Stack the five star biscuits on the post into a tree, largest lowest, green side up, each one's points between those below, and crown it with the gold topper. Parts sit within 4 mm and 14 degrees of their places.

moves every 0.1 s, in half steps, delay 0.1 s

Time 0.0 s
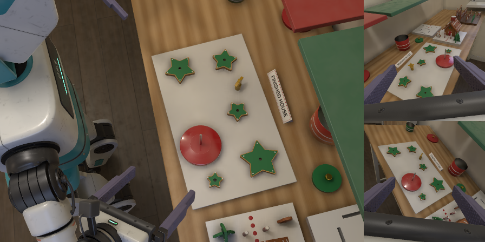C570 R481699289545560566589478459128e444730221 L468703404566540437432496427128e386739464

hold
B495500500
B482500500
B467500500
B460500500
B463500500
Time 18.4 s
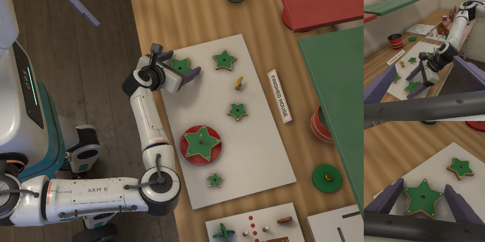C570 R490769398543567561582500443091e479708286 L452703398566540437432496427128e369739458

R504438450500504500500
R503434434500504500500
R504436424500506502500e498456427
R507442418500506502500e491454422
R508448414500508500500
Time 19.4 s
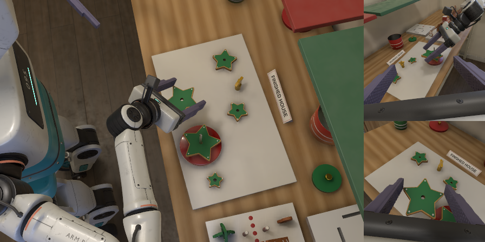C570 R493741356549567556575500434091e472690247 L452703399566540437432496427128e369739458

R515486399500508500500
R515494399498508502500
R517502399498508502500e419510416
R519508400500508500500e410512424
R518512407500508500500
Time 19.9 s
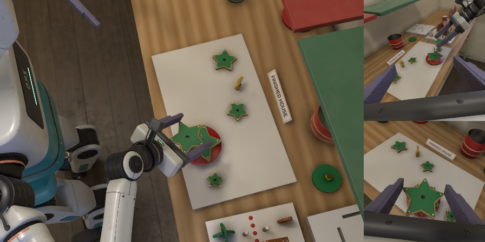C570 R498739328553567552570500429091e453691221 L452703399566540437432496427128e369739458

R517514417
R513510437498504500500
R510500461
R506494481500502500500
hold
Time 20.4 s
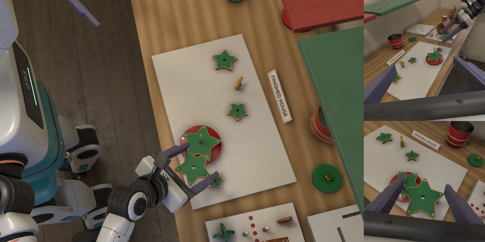C570 R501741311555567550567500426091e434695209 L452703398566540437432496427128e369739458

hold
hold
R501500512
R503500525
R509500545
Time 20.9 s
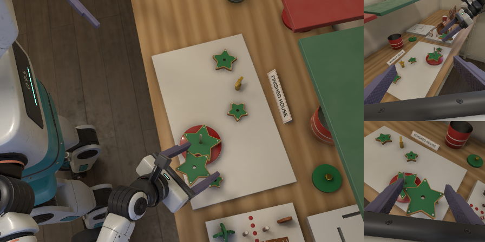C570 R502740312555567550567500426091e435695209 L452703398566540437432496427128e369739458

R513500562500498500500
R512502572
R512504574
R511508566e564488555
R510512553500498500500e547488546
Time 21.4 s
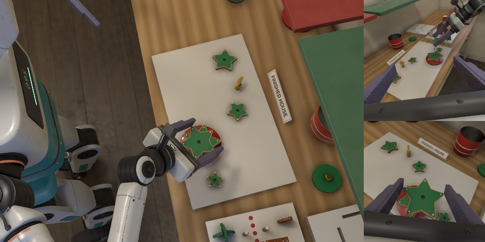C570 R505741330555567550568500426091e453692221 L452703398566540437432496427128e369739458

R507514531
R501516512
R500516502
R500516500
R500516500
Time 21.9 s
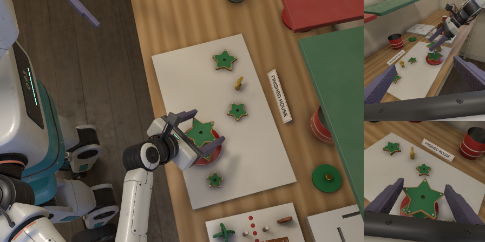C570 R506745336554567550568500427091e460692228 L452703398566540437432496427128e370739458

R500520500
R500532500
R498550498
R500558498
R500558500
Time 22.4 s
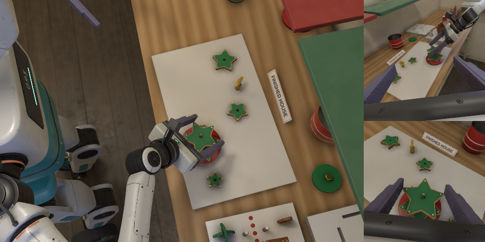C570 R506755336554567551568500427091e460696228 L452703398566540437432496427128e370739458

R500544500
R500524500
R498510500
hold
R500500500
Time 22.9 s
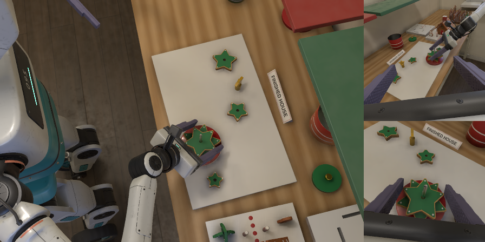C570 R506763336554567551568500427091e461700229 L452703398566540437432496427128e370739458

hold
R500500500500500500514
hold
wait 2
R500498500
R500488500e500488498
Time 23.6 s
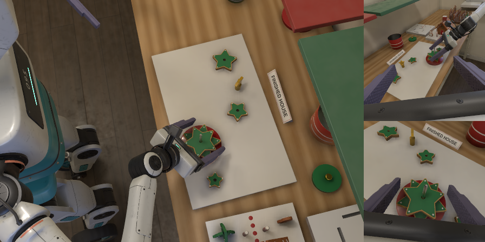C570 R506763336554567551568500427105e461700229 L452703398566540437432496427128e370739458

R500476504e504482504
R499462524
R501456548498498502500
R508464575
R512478594498498502500
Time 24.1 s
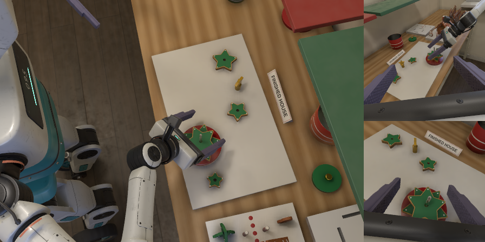C570 R506755341554568551569500427105e464696233 L452703398566540437432496427128e369739458

R515490602498496502500e552486596
R517498602498496502500
R517506602498496502500
R517514601498496504500
R519516599500496504500e517502601
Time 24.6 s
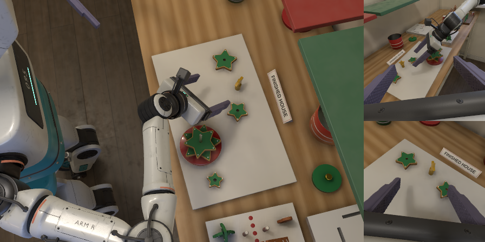C570 R510753368551570550571499429105e477694260 L452703398566540437432496427128e369739458

R519520597500496502500
R520526587498496500500
R520530571
R517526546500498500500
R511520523
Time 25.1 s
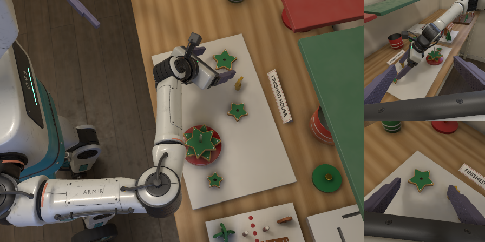C570 R515759393547572550573500432105e480697285 L452703399566540437432496427128e369739458

R505512509
hold
hold
hold
R506510503500500500482
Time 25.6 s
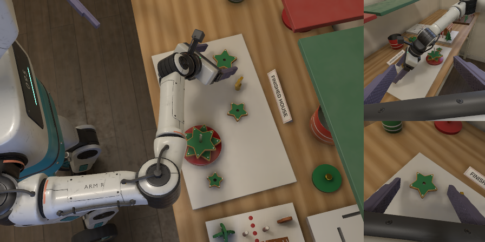C570 R516762396547572551573500432105e479699288 L452703398566540437432496427128e369739458

R509522507
R513536513
R516540518502498500500
R515532514
R507520507
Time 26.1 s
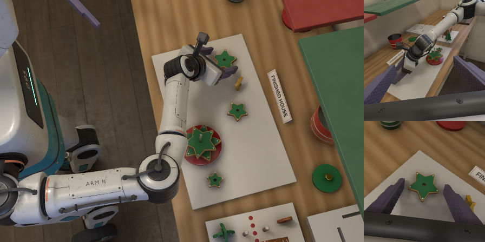C570 R520770399546572551574500433087e478703292 L452703399566540437432496427128e369739458

R504510502
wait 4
R500500500500500500497
hold
hold
hold
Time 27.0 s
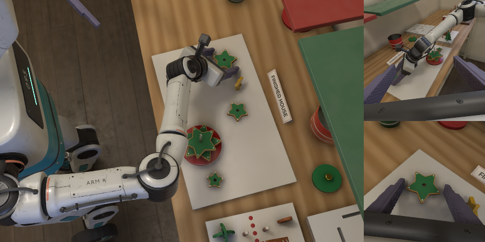C570 R520772400546572552574500433087e478705293 L452703398566540437432496427128e369739458

hold
R500500500500500500497
hold
R500500500500500500497
hold
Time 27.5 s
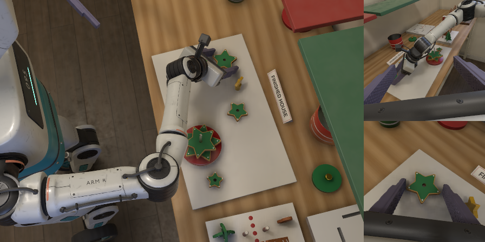C570 R520772400546572552574500433078e478705293 L452703398566540437432496427128e369739458

R500500500500500500497
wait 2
R498498500
R498488496
R497474490500500500497e505478491
R491458469
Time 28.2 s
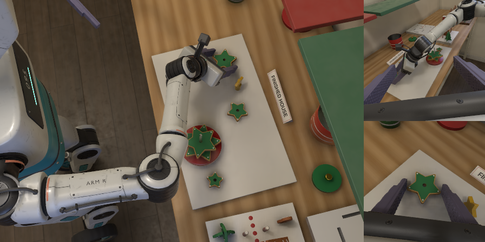C570 R520770399546572552574500433077e478705292 L452703399566540437432496427128e369739458

R484448446500502500500
R478442427
R473446415498502500500
R472450408498504500500
R472456404e487468404
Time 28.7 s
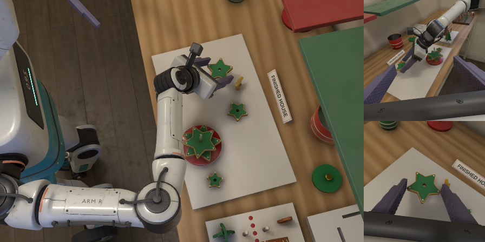C570 R514756381548572550573500431076e480696276 L452703398566540437432496427128e370739458

R473460402500502500500e480472405
R473464400500504502500e473480402
R473468398500504502500e464482405
R471474398498504502500e457490403
R473474396e446494403
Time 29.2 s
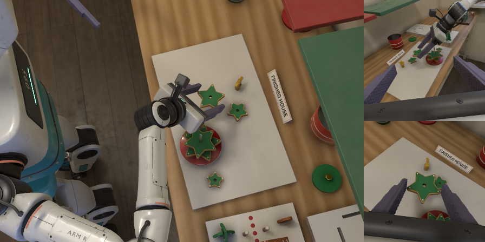C570 R507746354549572549571500429076e473690249 L452703398566540437432496427128e369739457

R474478394500504500500e434494402
R474482394500504500500
R475486397
R479492403498502502500
R481496415
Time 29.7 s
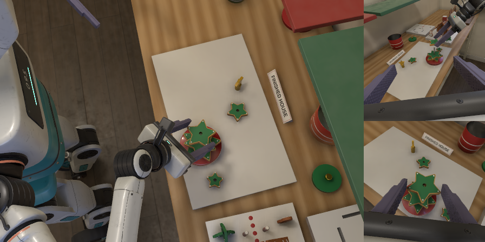C570 R500740326551572548569500427076e454690222 L452703398566540437432496427128e369739458

R488500446500502500500
R497504475
R501504492
R500502498
hold
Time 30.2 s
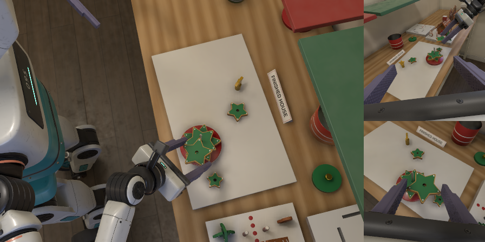C570 R498741316551572547568500426076e441693213 L452703399566540437432496427128e369739458

hold
R503500512
R507500527
R511502549
R513504564
R510512555500502500500
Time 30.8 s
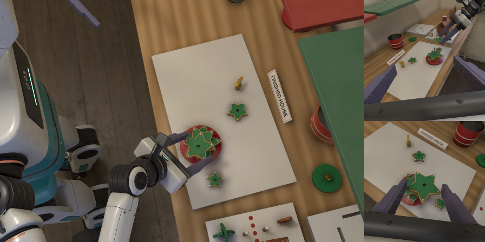C570 R499741322551572547568500426076e448692217 L452703398566540437432496427128e369739458

R506518537
R502518518500500500500e518498516
R501516506e506496505
R500516500
R500518498
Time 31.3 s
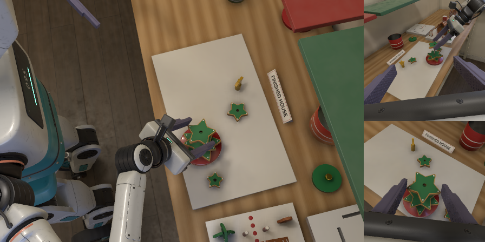C570 R501745331551572547567500426076e457691225 L452703398566540437432496427128e369739458

R500522500
R498532500
R500548500
R500558498
R500546500
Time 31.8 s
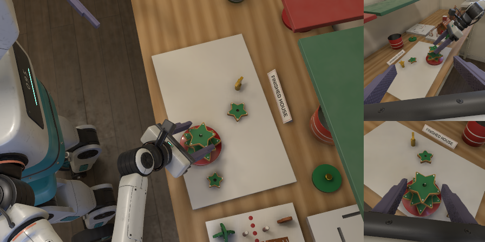C570 R501753331551572546567500426076e458694226 L452703399566540437432496427128e370739458

R500526500
R498512500
hold
hold
hold
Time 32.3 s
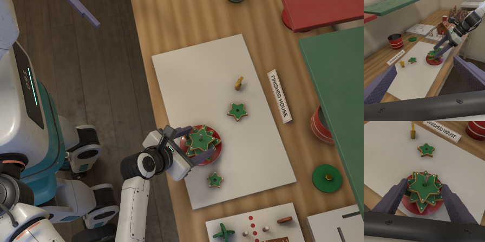C570 R501760331551572547567500426076e459697226 L452703398566540437432496427128e370739458

R500500500500500500514
hold
hold
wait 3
R500498500
R500488500
